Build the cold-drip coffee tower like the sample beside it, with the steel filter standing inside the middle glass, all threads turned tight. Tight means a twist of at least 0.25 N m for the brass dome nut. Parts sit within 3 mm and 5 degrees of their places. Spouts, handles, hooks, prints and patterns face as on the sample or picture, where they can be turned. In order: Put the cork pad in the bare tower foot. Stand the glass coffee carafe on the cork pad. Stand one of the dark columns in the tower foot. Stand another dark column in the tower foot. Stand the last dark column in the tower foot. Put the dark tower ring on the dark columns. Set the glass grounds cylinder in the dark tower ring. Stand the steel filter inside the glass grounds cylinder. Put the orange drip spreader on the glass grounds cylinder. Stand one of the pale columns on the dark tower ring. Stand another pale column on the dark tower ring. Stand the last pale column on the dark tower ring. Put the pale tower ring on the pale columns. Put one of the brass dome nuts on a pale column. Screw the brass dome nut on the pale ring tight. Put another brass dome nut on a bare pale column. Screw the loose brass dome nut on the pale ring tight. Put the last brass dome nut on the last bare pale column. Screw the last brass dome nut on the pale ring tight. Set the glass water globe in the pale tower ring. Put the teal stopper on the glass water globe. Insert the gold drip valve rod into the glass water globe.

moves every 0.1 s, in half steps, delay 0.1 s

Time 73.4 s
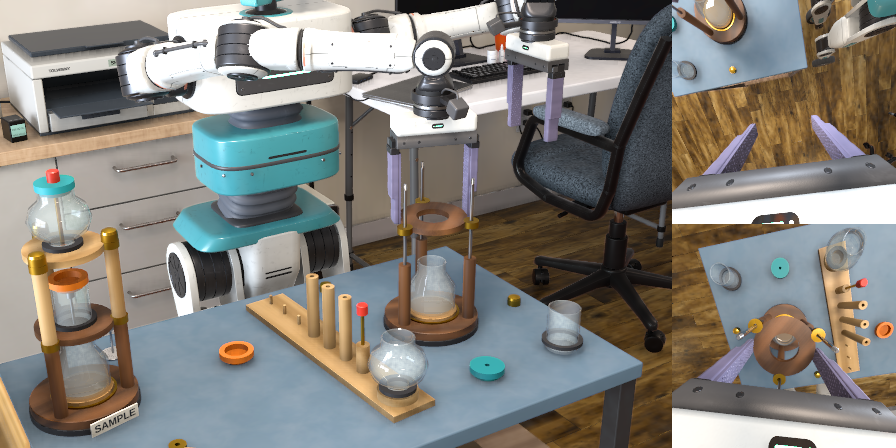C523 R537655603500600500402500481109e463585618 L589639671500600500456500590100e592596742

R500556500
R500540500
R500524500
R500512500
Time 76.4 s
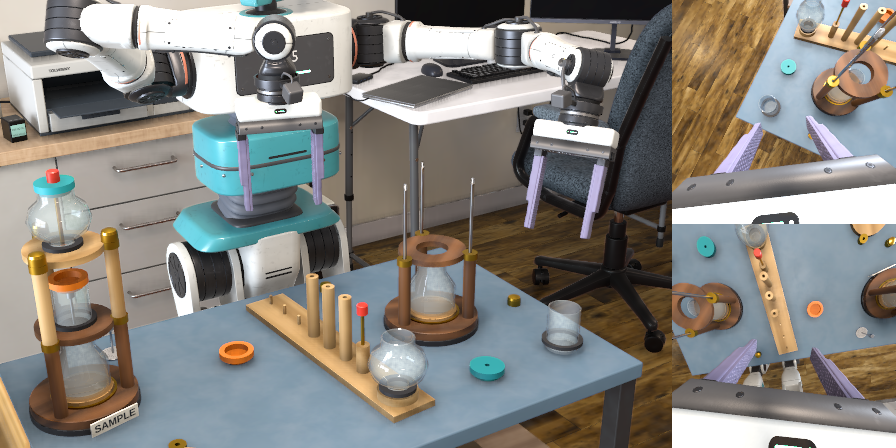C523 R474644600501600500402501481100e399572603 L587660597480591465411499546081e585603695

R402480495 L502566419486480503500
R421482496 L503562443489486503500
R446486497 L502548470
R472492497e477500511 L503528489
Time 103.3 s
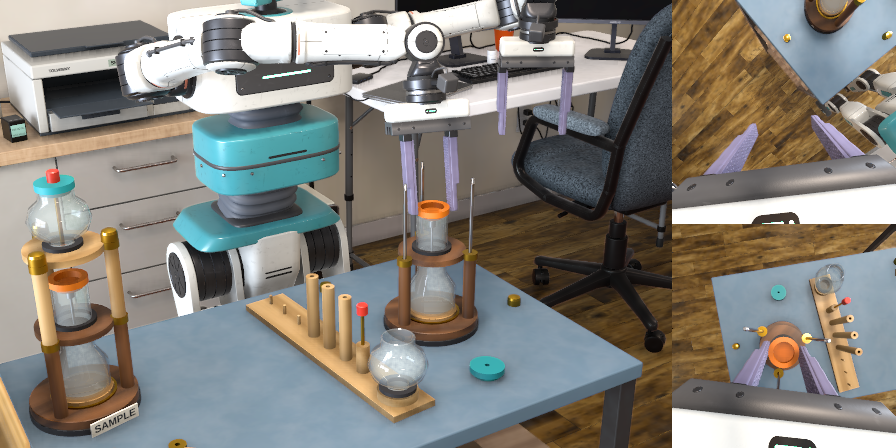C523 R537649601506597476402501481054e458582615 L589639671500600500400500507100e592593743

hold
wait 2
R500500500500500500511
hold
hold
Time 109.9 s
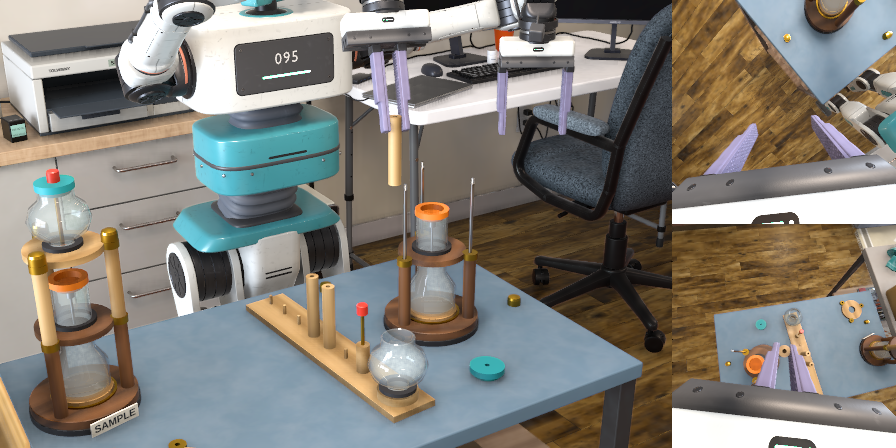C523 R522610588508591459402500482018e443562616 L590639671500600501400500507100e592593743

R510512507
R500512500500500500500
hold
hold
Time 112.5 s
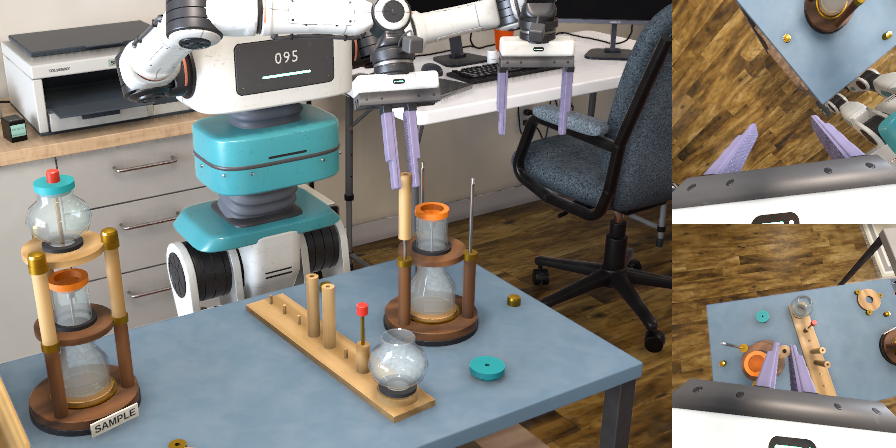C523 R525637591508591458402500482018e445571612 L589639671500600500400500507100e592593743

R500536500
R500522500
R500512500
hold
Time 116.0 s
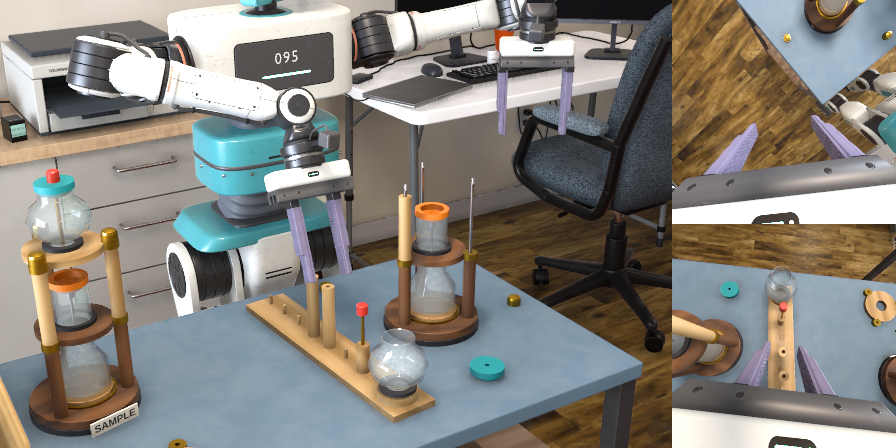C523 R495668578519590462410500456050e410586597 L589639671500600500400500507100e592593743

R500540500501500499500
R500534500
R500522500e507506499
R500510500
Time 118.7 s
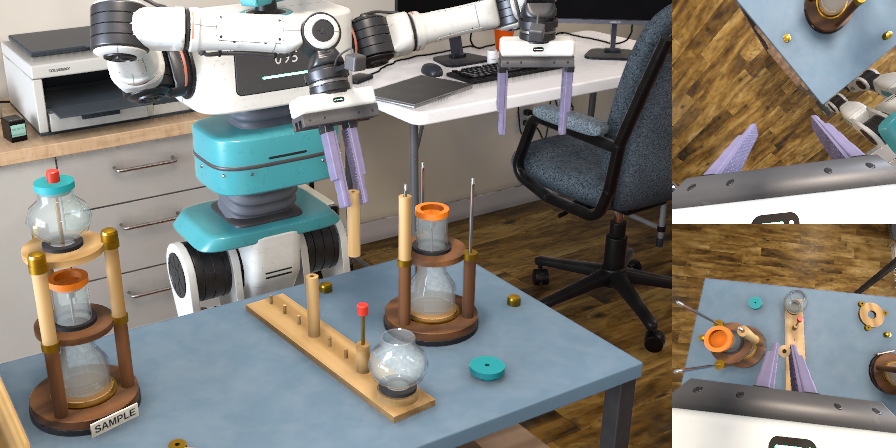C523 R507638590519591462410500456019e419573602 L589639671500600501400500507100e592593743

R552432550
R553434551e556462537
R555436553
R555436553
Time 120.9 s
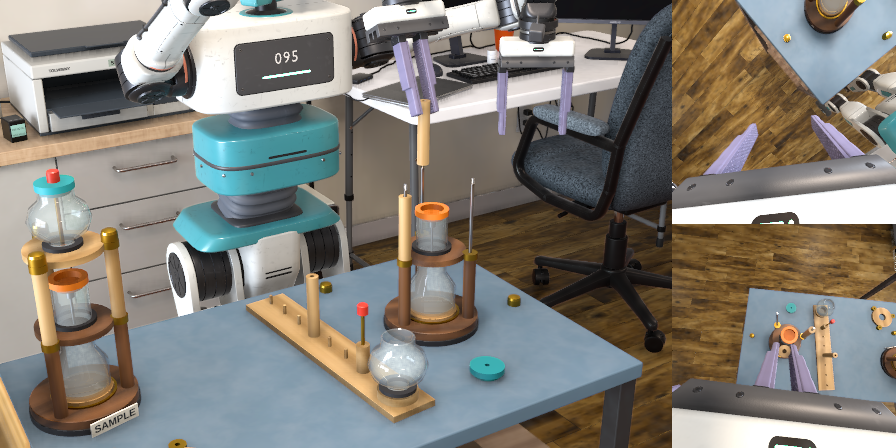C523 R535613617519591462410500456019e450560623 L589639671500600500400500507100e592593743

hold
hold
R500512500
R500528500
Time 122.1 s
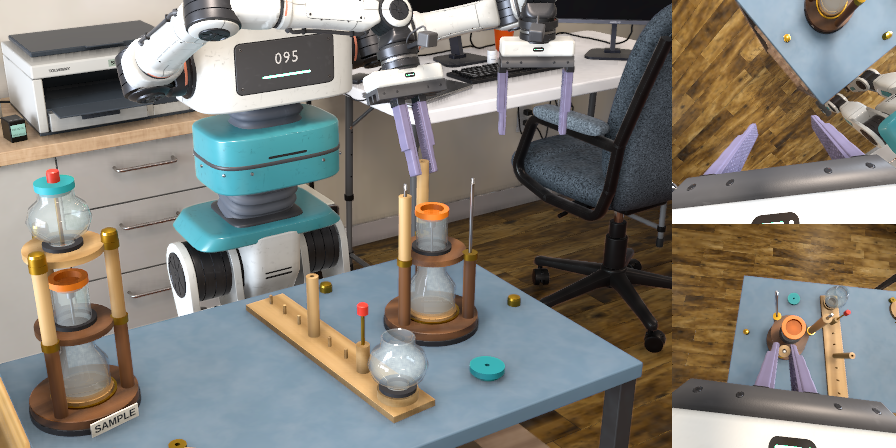C523 R535640617519590462410500456019e452569617 L589639671500600500400500507100e592593743

R500522500
R500512500
R500504500
hold
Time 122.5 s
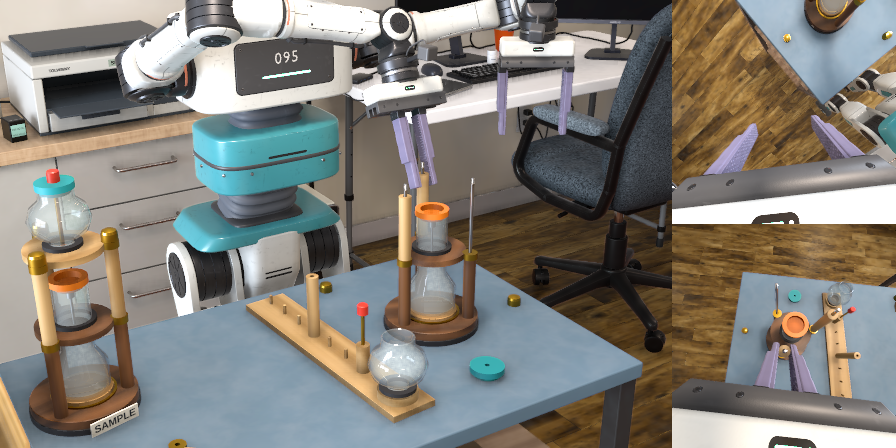C523 R535644617519590462410500456019e452571616 L589639671500600500400500507100e592593743

hold
R500502500500500500515
hold
hold
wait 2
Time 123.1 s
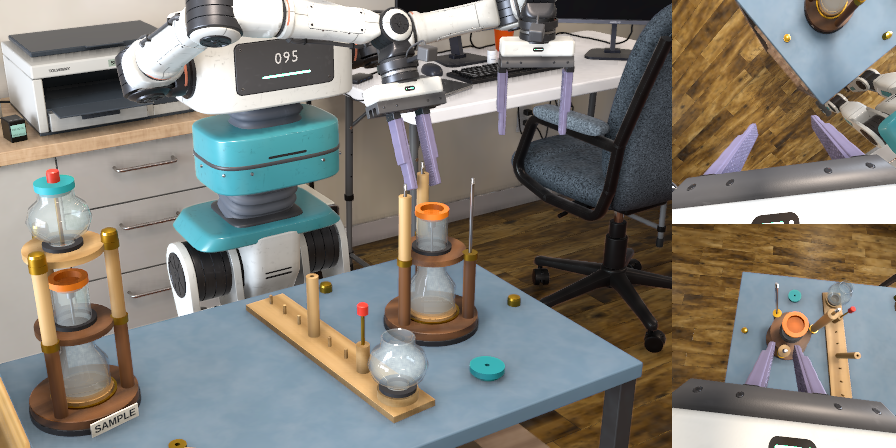C523 R535644617519590462410500456034e452571616 L589639671500600501400500507100e592593743

hold
R497492503
R496480507
R493462515
R490446524e489466514
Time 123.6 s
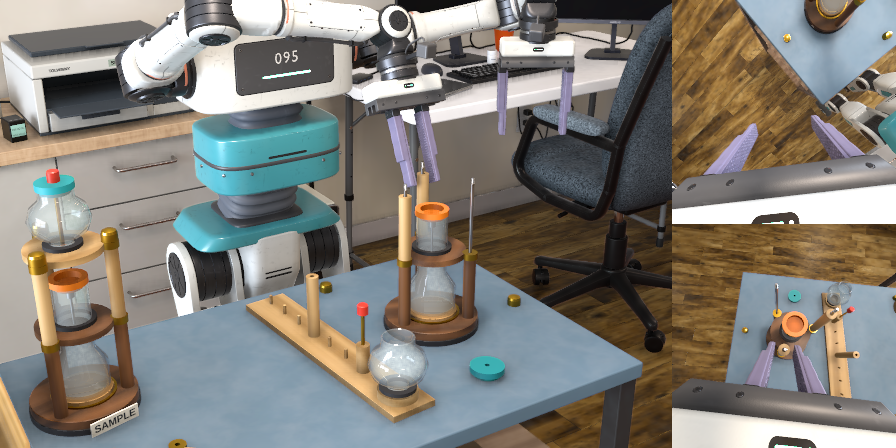C523 R534642617519590462410501456034e452570616 L589639671500600501400500507100e592593743

R484446521
R480462508499502499500
R466484488494506497500
R447502466489508497500
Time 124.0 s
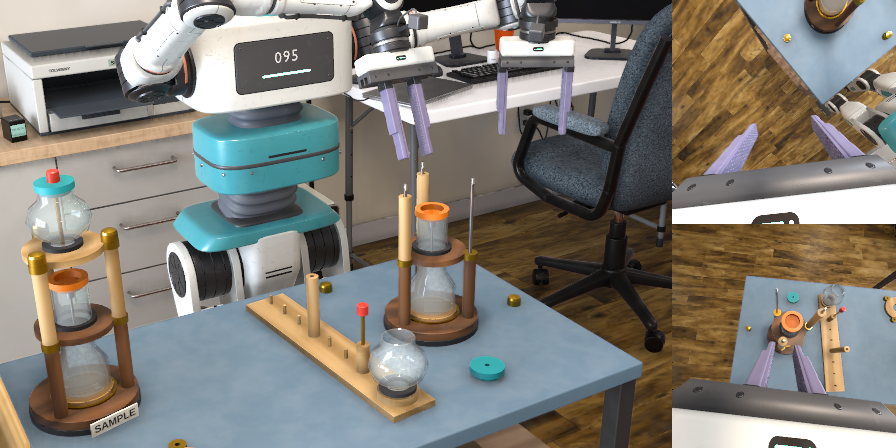C523 R531632621520590461410501457034e449564618 L589639671500600500400500507100e592593743

R431516450487512496516
R424526443486514494500
R423532438483514494500
R426538438482514496500
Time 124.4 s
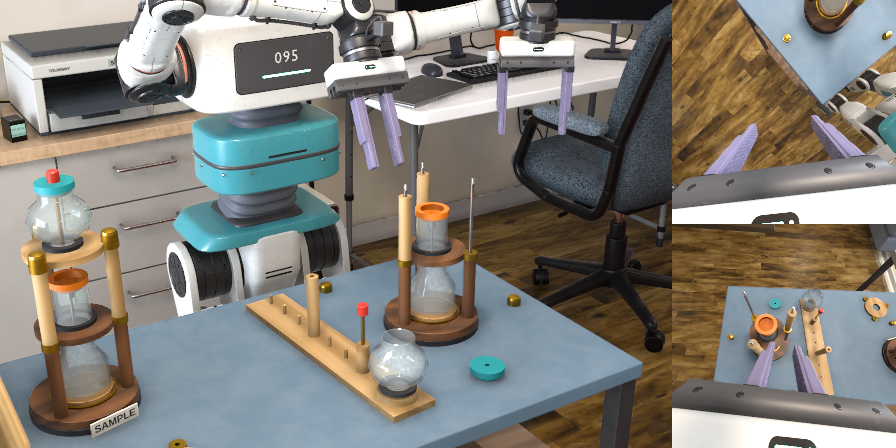C523 R517634611520585451407501464034e437561613 L589639671500600500400500507100e592593743

R427542440483514497500
R426546441486514497500e458508483
R430552443486512497500
R434558447484512498500
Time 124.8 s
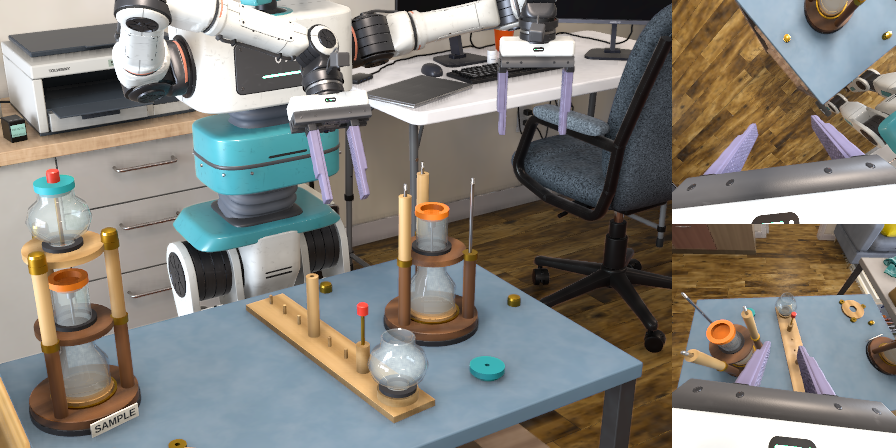C523 R500644598517577439403501474050e426563609 L589639671500600500400500507100e592593743

R447566457487510498500
R466572471493506499500
R483566486497504500500e520534486
R494548497e523522495
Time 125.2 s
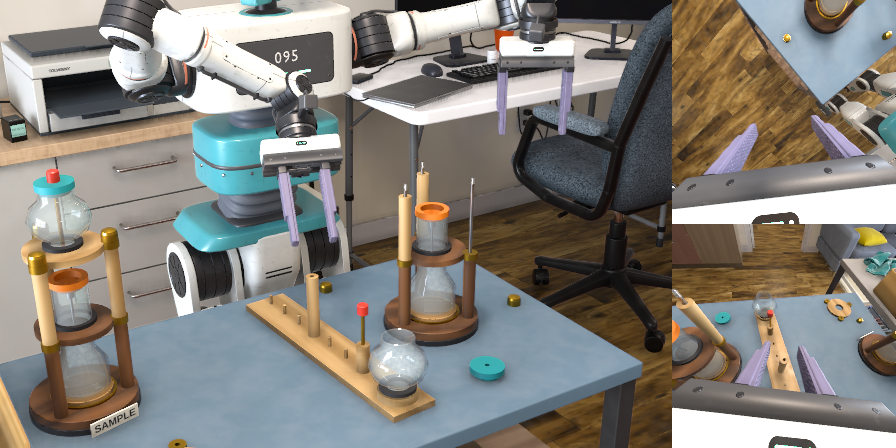C523 R489658588514571431402501480050e423570604 L589639671500600500400500507100e592593743

R500528500499500501500
hold
hold
hold
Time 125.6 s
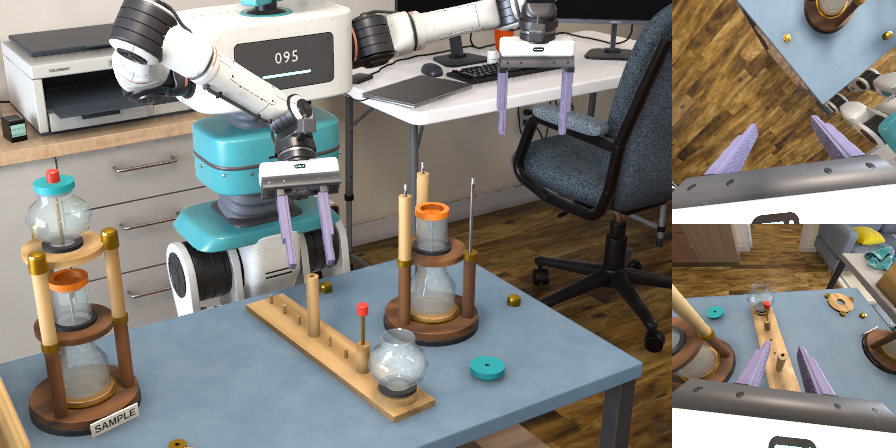C523 R488665588513571431402500481050e427574603 L589639671500600500400500507100e592593743

R500510500
R500524500
R500536500
R500540500
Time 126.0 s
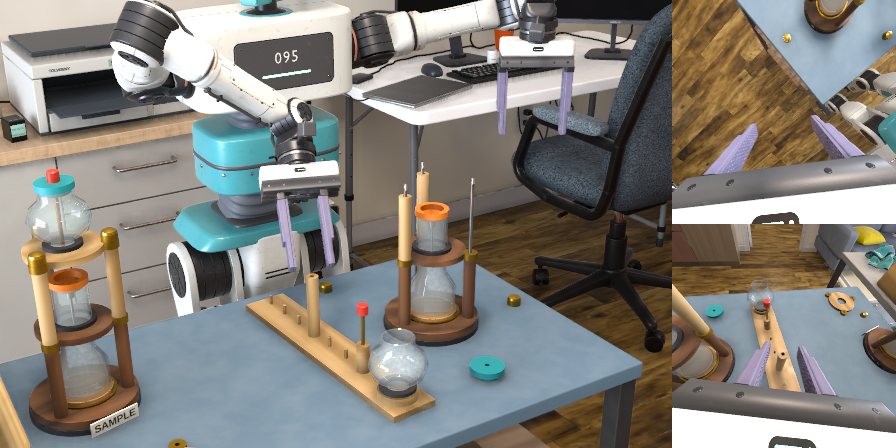C523 R488668588513571431402500481050e428576602 L589639671500600500400500507100e592593743

R499534501
R500522500
R500510500
hold
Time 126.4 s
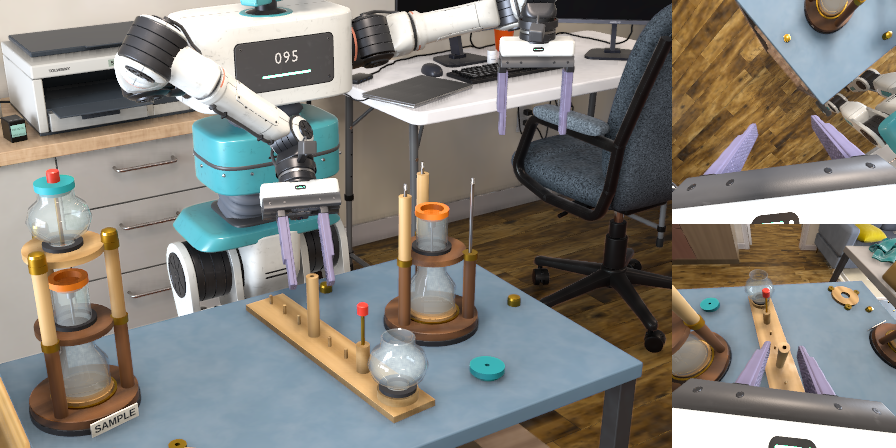C523 R488675588513571431402500481050e431581601 L589639671500600500400500507100e592593743

hold
R500500500501500499460
hold
hold
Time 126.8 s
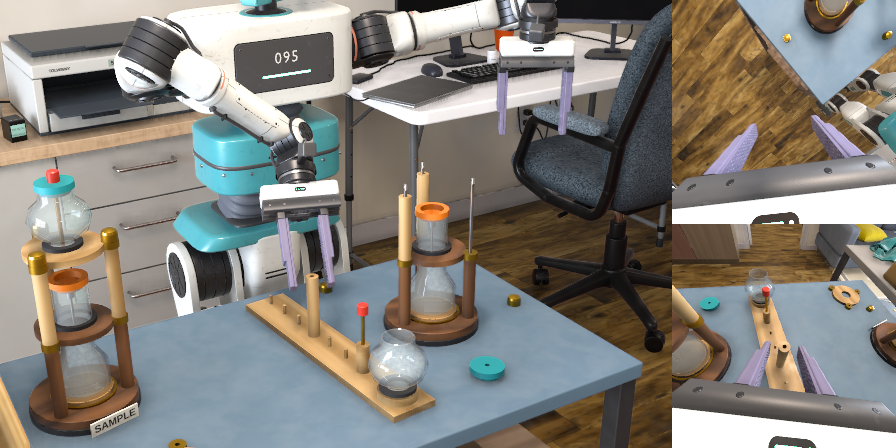C523 R488675588513571431402500481050e430581601 L589639671500600500400500507100e592593743

hold
hold
hold
R500498500
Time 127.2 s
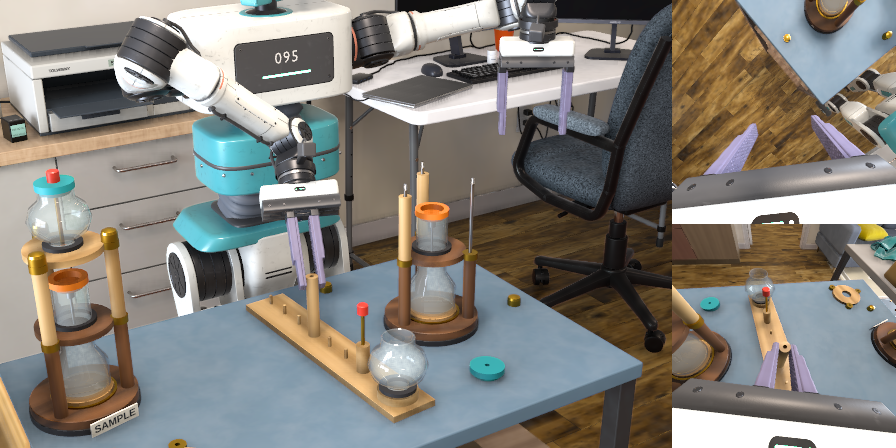C523 R488675588514571431402500481019e430581601 L589639671500600500400500507100e592593743

R500486500e500486506
R501472501
R503454506
R507438510500498500500
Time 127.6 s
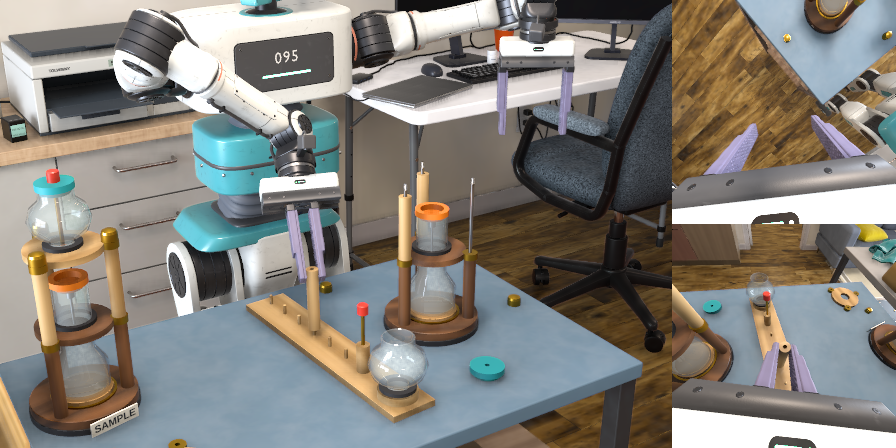C523 R488671588514571431402500481019e429578601 L589639671500600500400500507100e592593743

R520422526500494500500e493450524
R534416543499492501500
R546416553499488501500
R555420553500486500500
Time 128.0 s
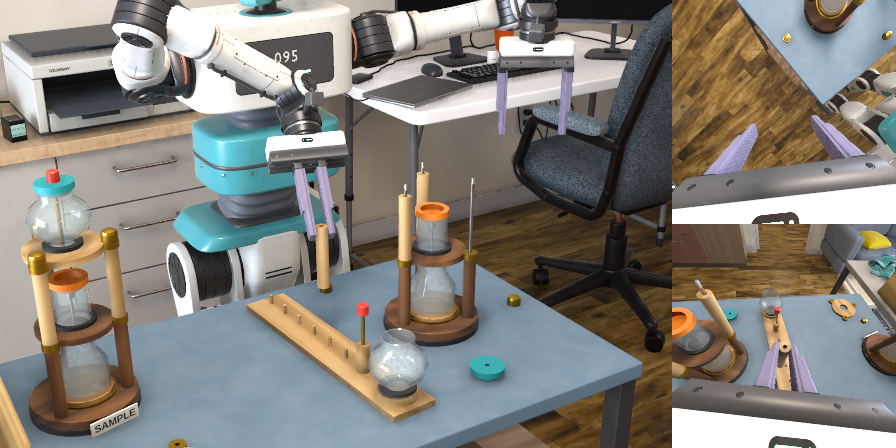C523 R494654595517571431403500476019e428568606 L589639671500600501400500507100e592593743

R562424549500486500500
R567426546500484500500e521464533
R575426539500482500500
R579426529500480497500
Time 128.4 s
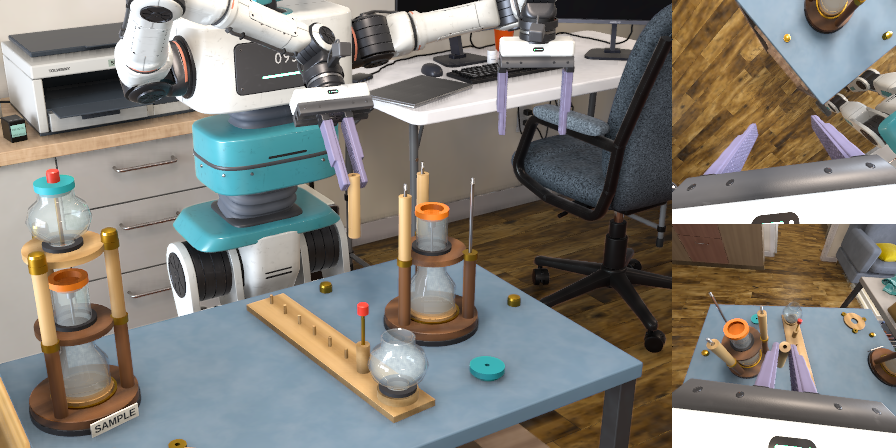C523 R508637606524571434406499465019e432560613 L589639671500600501400500507100e592593743

R583430516500480497500
R588432506500480500500
R591434495500478500500
R591438484499478499500
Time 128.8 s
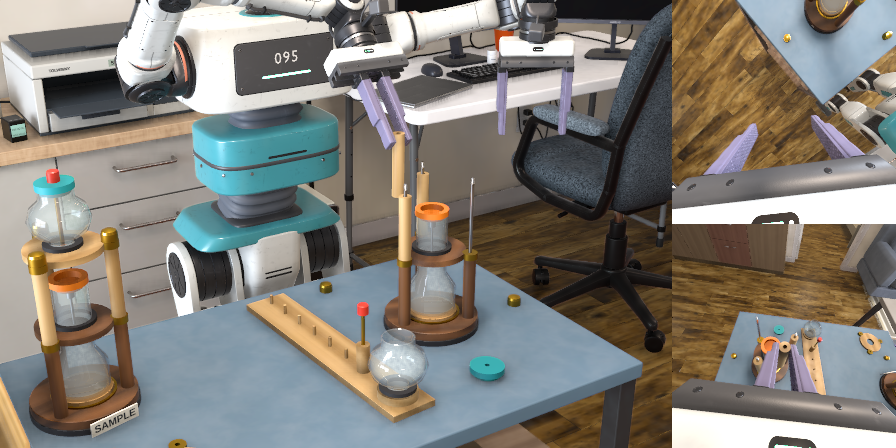C523 R527621609534572439413499451019e437557617 L589639671500600501400500507100e592593743

R588446467500480497500
R585452456500480497500
R575466451499482499500
R561480454497486497500
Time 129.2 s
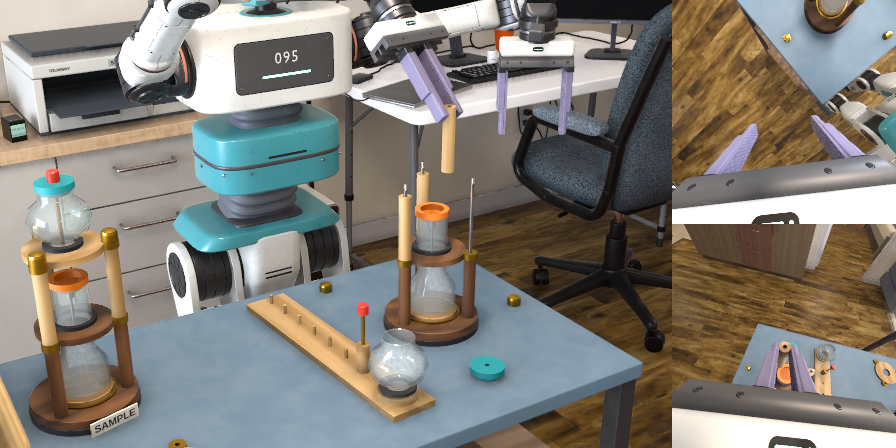C523 R546609602543572445421500439019e444560618 L589639671500600501400500507100e592593743

R537498469e514512500
R514512486499498499500
R504510496
R500506497
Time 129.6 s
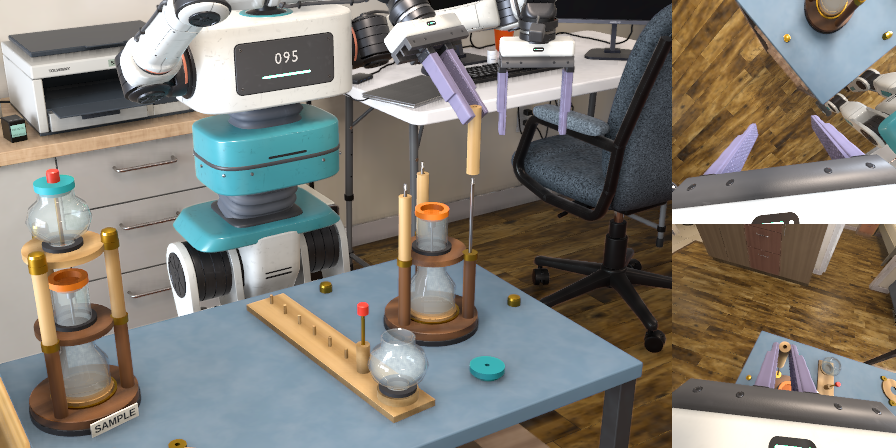C523 R552609597546571447424500435019e448563618 L589639671500600500400500507100e592593743

R499502499
hold
hold
R500504500
R500508500
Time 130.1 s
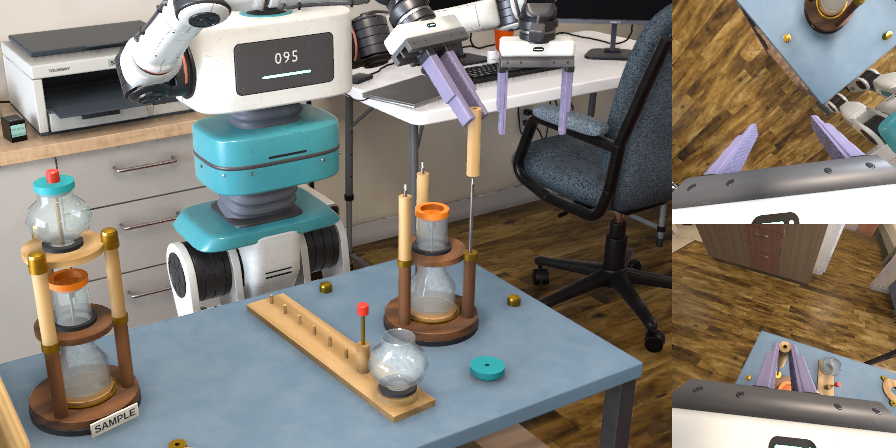C523 R552610597546571447424500435019e448563618 L589639671500600500400500507100e592593743

R500512500
R500510500
R500508500
R500506500
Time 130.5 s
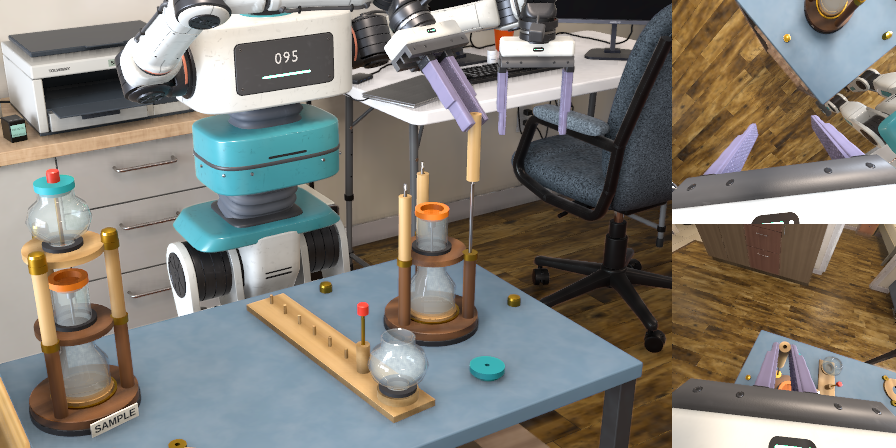C523 R553612596546571447424500435019e448564618 L589639671500600500400500507100e592593743

hold
hold
hold
R500512500
R500528500
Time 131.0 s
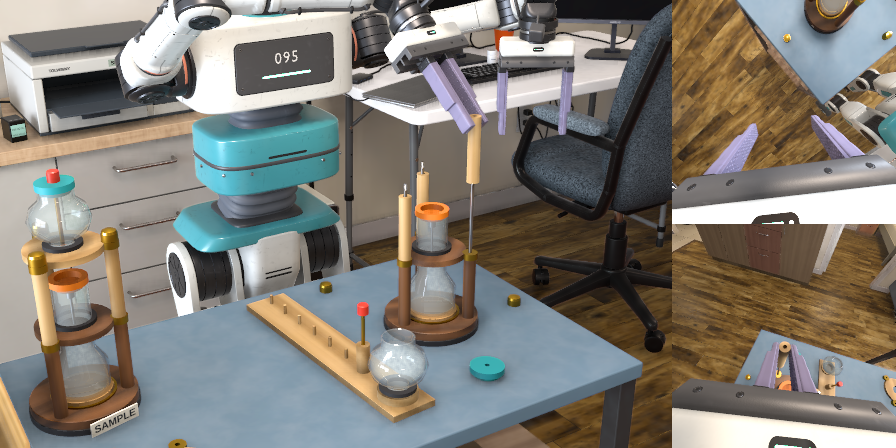C523 R553613596546571447424500435019e448564617 L589639671500600500400500507100e592593743

R500548500
R500564500
R500568500
R500570500501498501500
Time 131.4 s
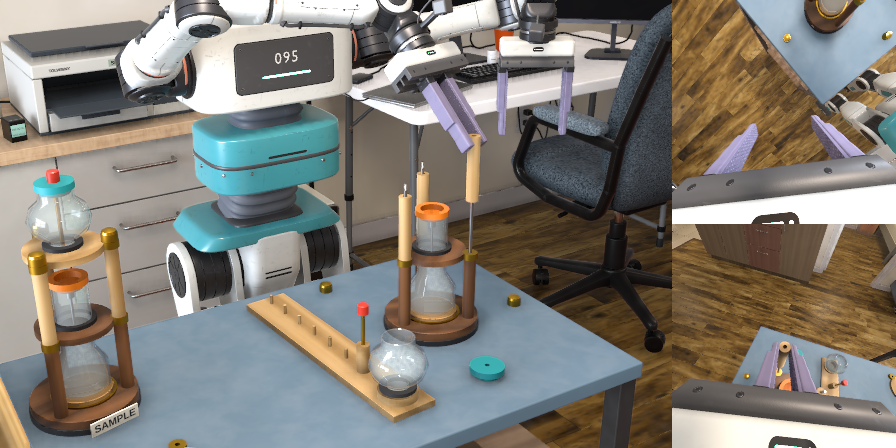C523 R553622596546571447424500435019e449568616 L589639671500600500400500507100e592593743

R500568500
R500566500
R500552500e510514499
R500534500e508508500
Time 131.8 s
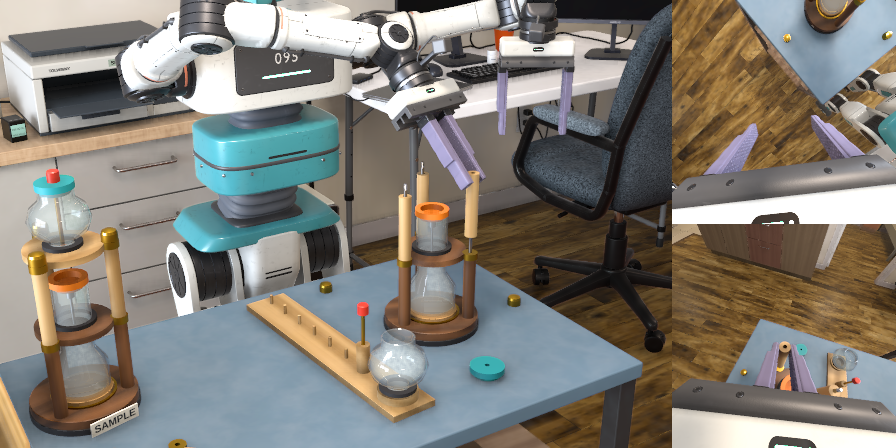C523 R553637596546572447425500434019e450574613 L589639671500600500400500507100e592593743

R500520500
R499514501
hold
hold
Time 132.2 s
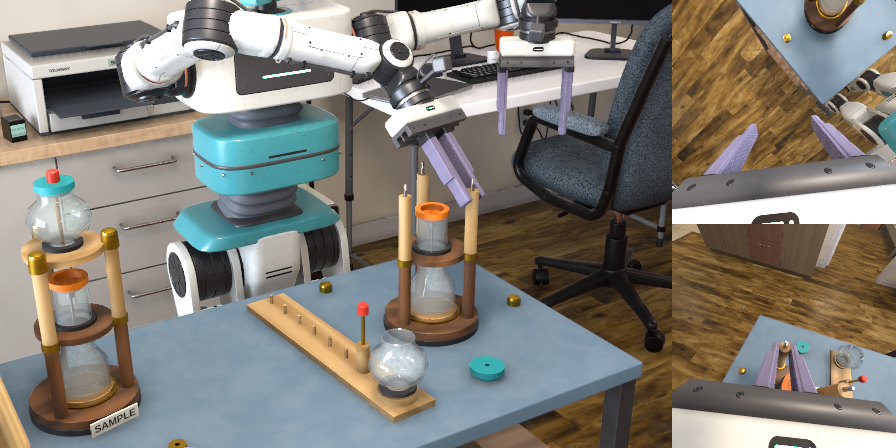C523 R553643596546571447425500434019e451575613 L589639671500600500400500507100e592593743

R500502500
hold
R500502500500500500515
hold
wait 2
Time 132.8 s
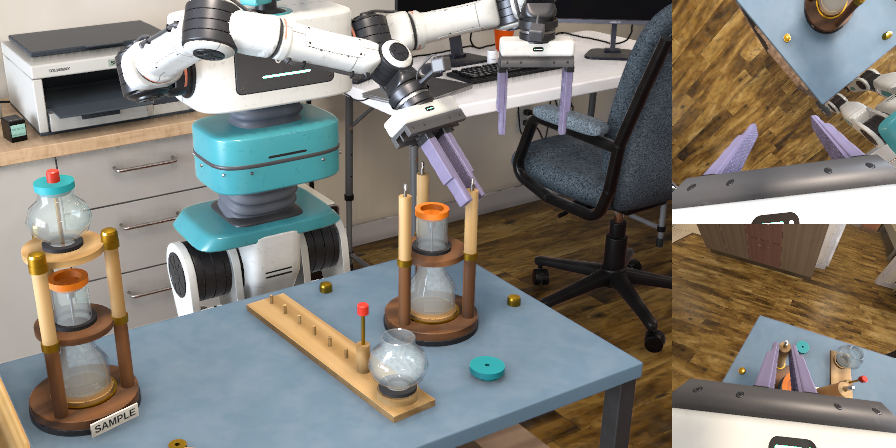C523 R552643597546571447425500434019e451575613 L589639671500600500400500507100e592593743

hold
hold
R499498501
R493488507
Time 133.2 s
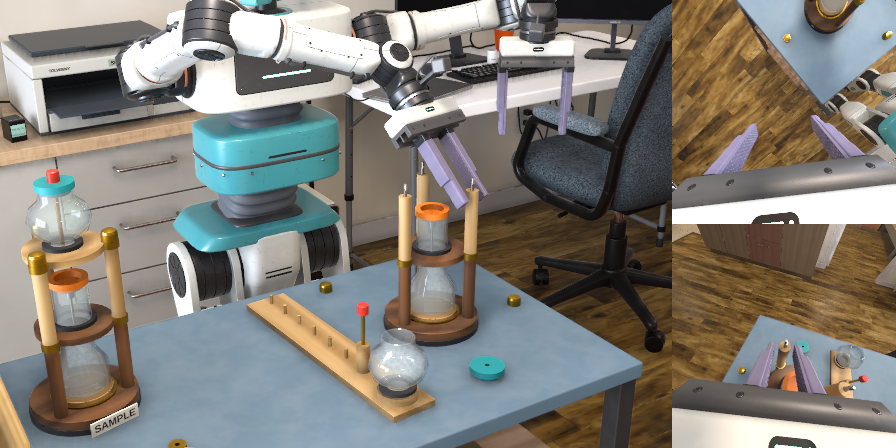C523 R552643597546571447425500434034e452575613 L589639671500600500400500507100e592593743

R486476514
R476466524501500501500
R460462531504500504500
R433468523510502510500
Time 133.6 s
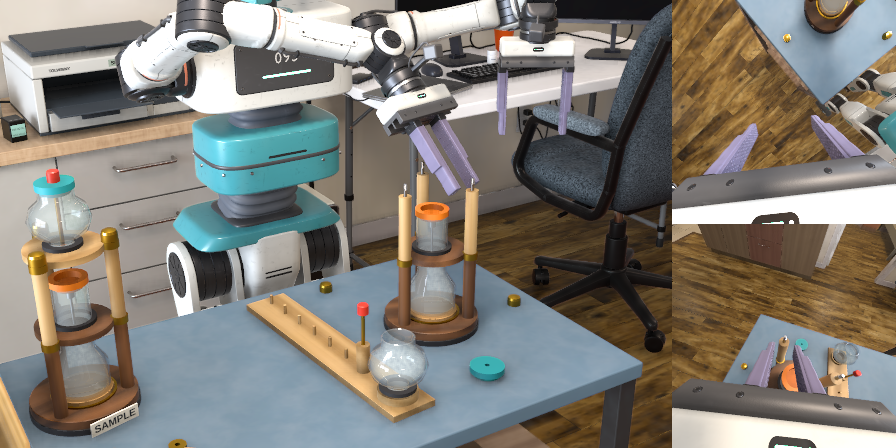C523 R548638601546572448425500434034e449572613 L589639671500600500400500507100e592593743

R411482515517502514540
R398494505521500519540
R393502499524500521540e420492475
R391506498525500523540
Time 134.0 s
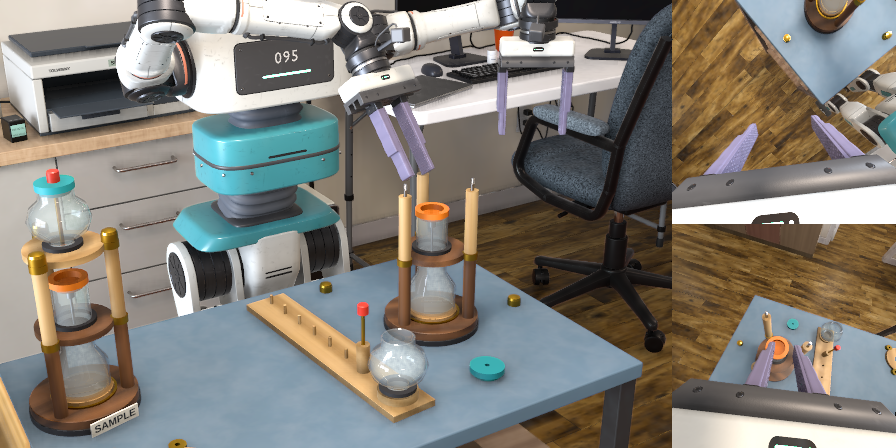C523 R528634603537582457424500435034e435567609 L589639671500600500400500507100e592593743

R391508498525500523540
R390510496524500521540
R390510493524500521528
R390510493522500520500
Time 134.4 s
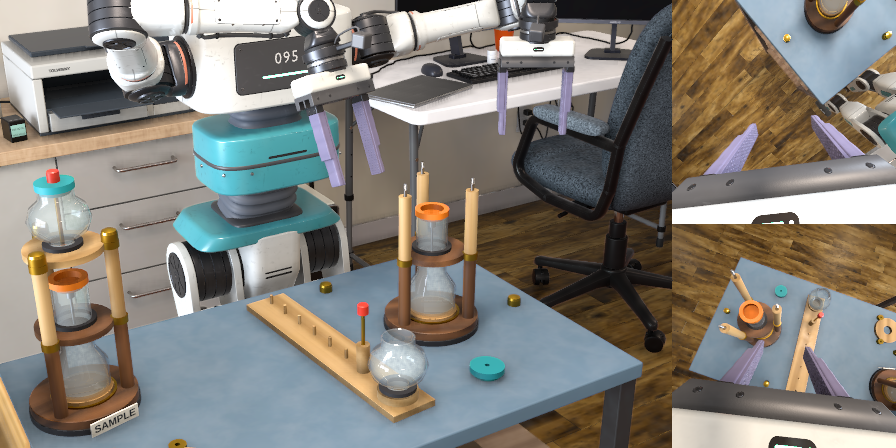C523 R504635603524593473425500434074e418568604 L589639671500600500400500507100e592593743

R390510493522500520500
R391508492520500520500e429514499
R391508492518500519500e429514505
R391508492517500517500e428520506
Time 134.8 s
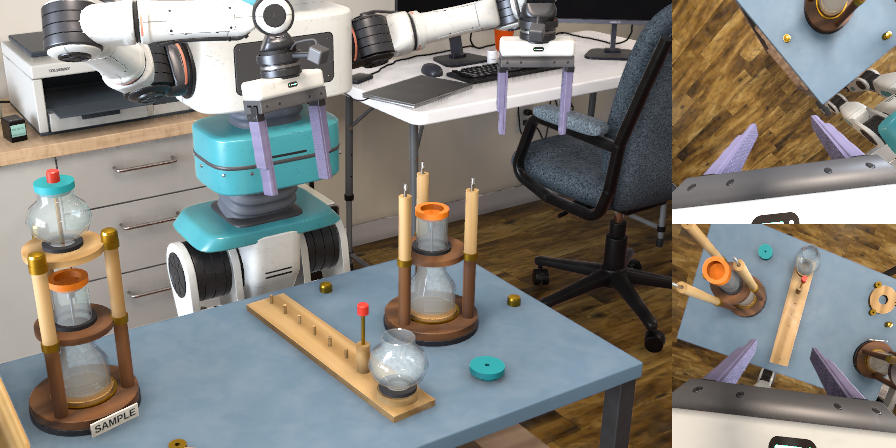C523 R480637601510599488425500434100e401573602 L589639671500600500400500507100e592593743

R394506492517502514500e428524509
R398504491511502511500
R407504493508500509500
R431502495506500506500
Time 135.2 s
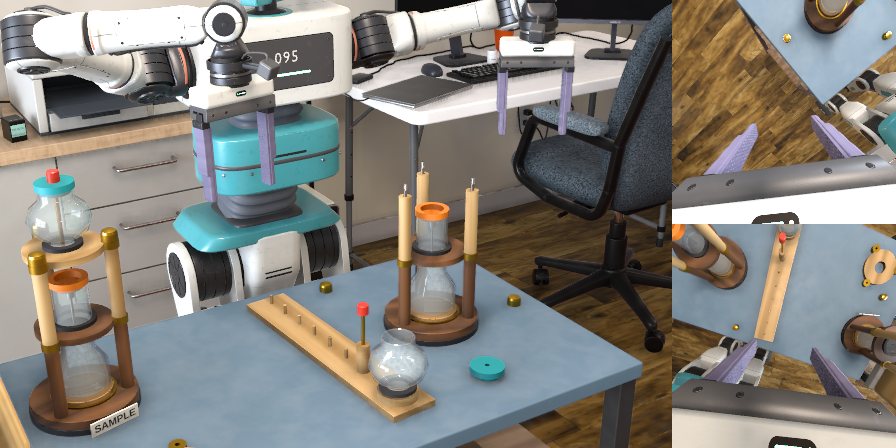C523 R458638599502600498424500434100e384578605 L589639671500600500400500507100e592593743

R458502497
R482502498
hold
hold
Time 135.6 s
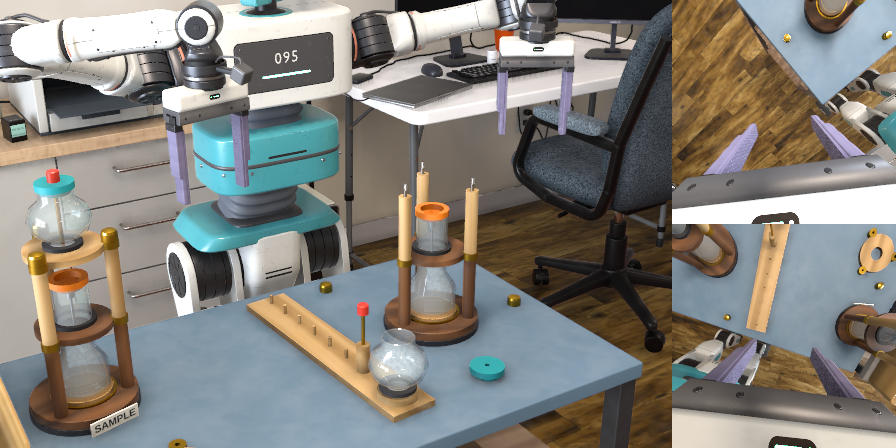C523 R449638599500600500424500434100e375581607 L589639671500600500400500507100e592593743

hold
hold
B500500503
B500500512
B500500525
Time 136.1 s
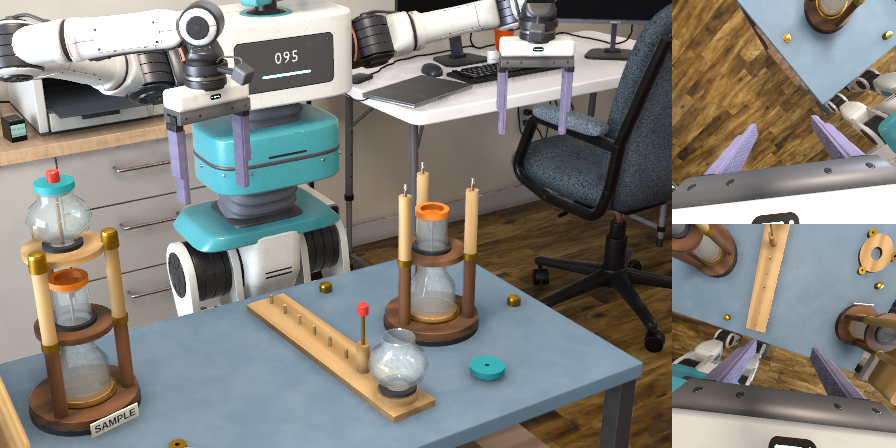C523 R450638599500600500425500434100e376581607 L590639672500600501400500507100e592593743

B500500538
L503500503 B500500550
R503500500 L501500504500498500500 B500500559
B500500566
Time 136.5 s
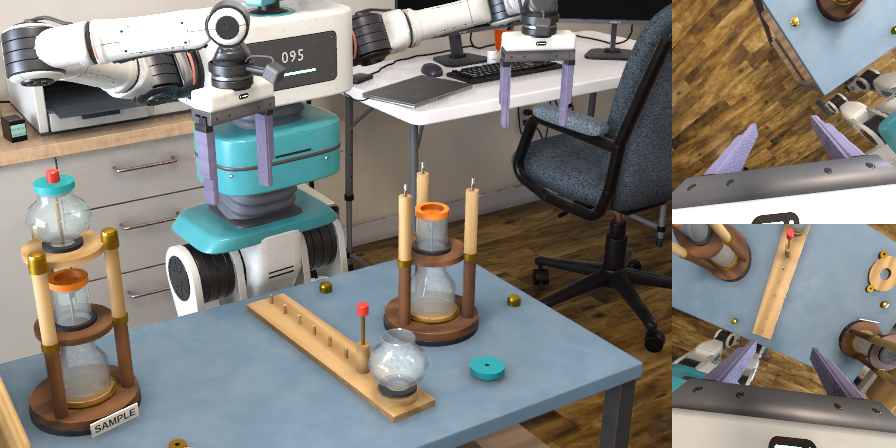C523 R462638599500600500432500426100e388581598 L593639687500600501400500496100e587593758

R501498501500498500500 B500500571
B500500573
R500500500 B500500573
B500500571
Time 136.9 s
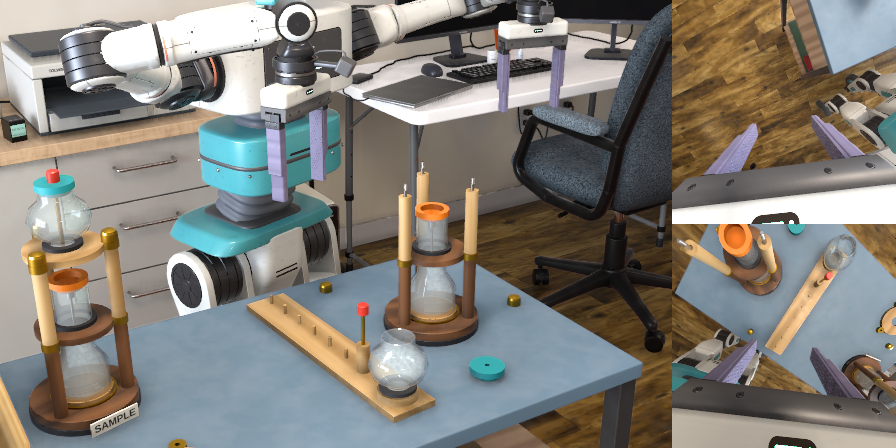C523 R487638602500600500450500413100e414581586 L596639717500600501404500474100e574593785

B500500566
B500500559
B500500549
R499500499 B500500538
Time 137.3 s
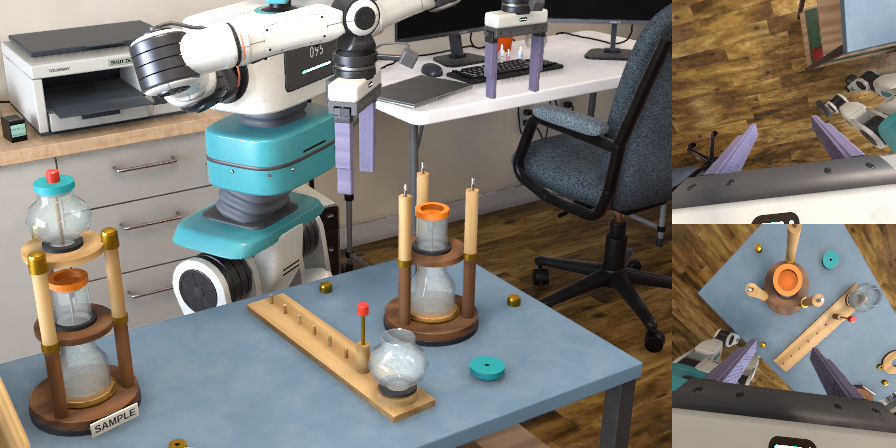C523 R509638611500600500469500405100e441581580 L592639745500600500411500454100e557593807

L500500497 B500500526
R499500499 B500500514
R499500499500502500500 L501500496
R499500499
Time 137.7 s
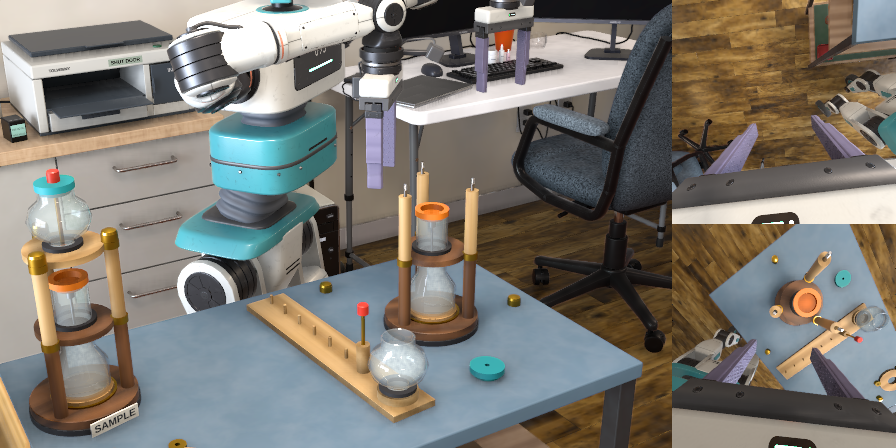C523 R517638616500600500478500403100e452581579 L588639756500600500415500447100e548593816

L500500500
hold
hold
hold
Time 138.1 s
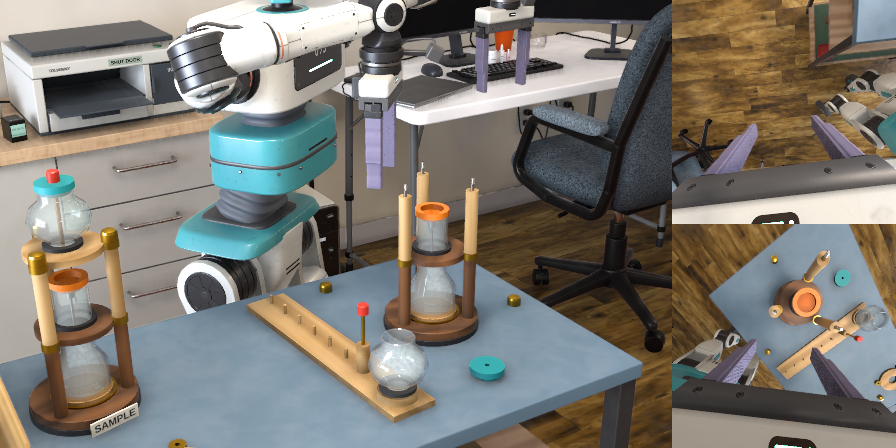C523 R517638615500600500477500403100e452581579 L589639756500600501415500447100e549593815

hold
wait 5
R499498487500498500500
R499496470501494501500
R496502442500490503500
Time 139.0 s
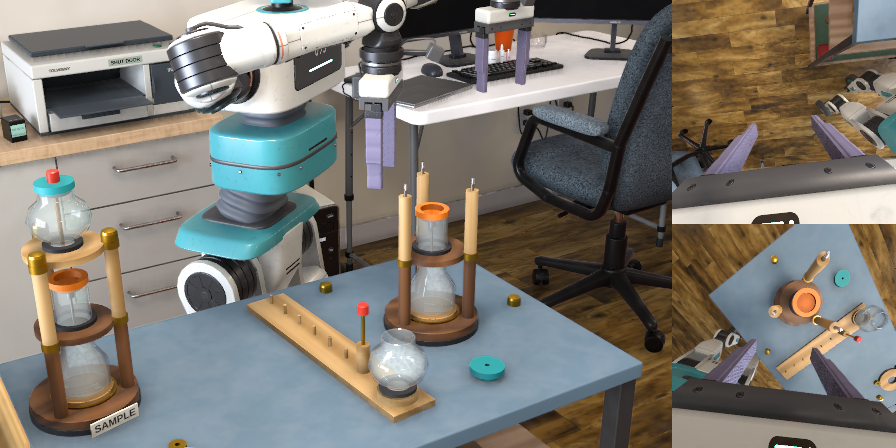C523 R517638614500600500477500403100e452581579 L589639756500600501415500447100e549593815

R492510418500486503500
R485516405500482506500
R481518401500480506525
R477520402500480506500
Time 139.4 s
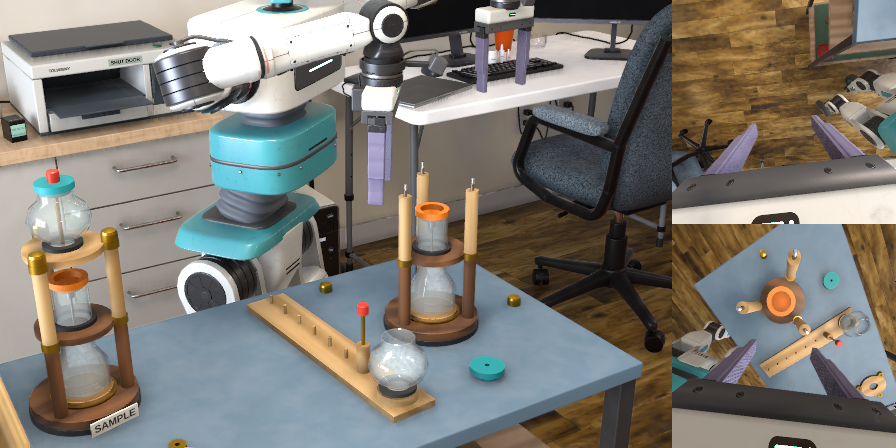C523 R515640598497600500488500401100e446586577 L588639756500600501415500447100e549593815

R471524402500480506500e472516497
R468526402499480504500
R466524405497480506500
R461528406497480506500
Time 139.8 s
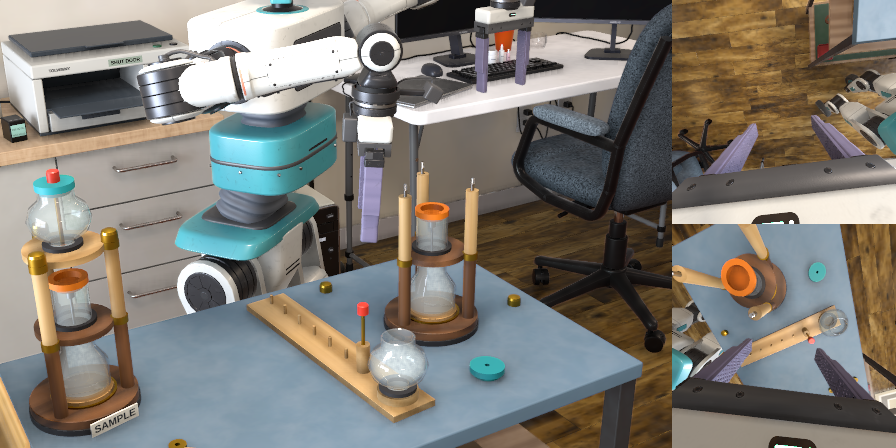C523 R509645576493600501503501400126e440591576 L588639756500600501415500447100e549593815

R458528409497480506500
R456530412497480506500
R453530412497480506500
R448532413497478506500
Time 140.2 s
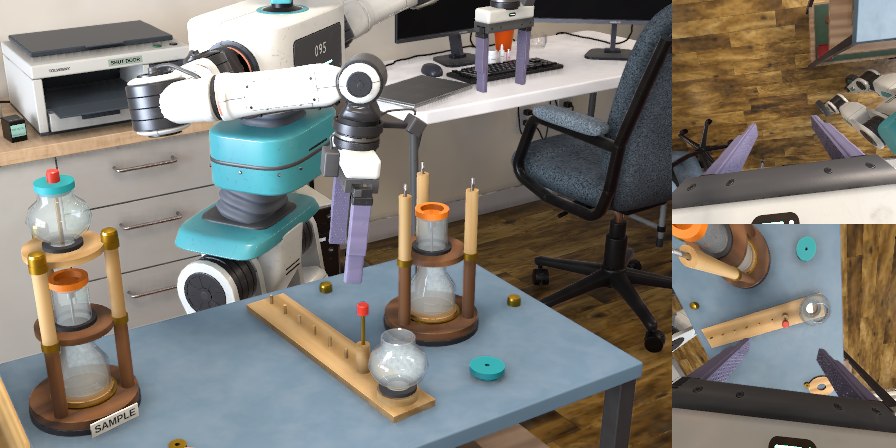C523 R500651556489599498518500402125e435595576 L588639756500600501415500447100e549593815

R446532416497478506500e482508501
R444534420497480506500e480508503
R441534420496480504500e486508500
R438536423496480504500
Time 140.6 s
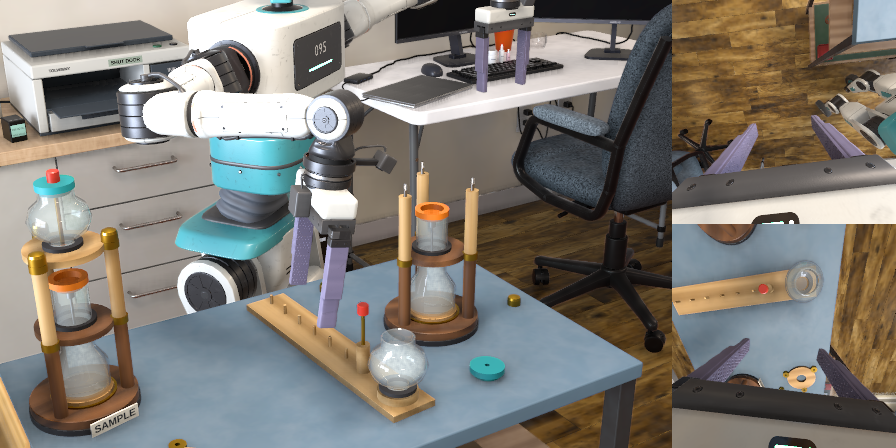C523 R488658537485599495533500406125e432598576 L589639756500600501415500447100e549593815

R436536426496480504500
R433538429497480506500
R433538431497482506500
R431542436496482504500
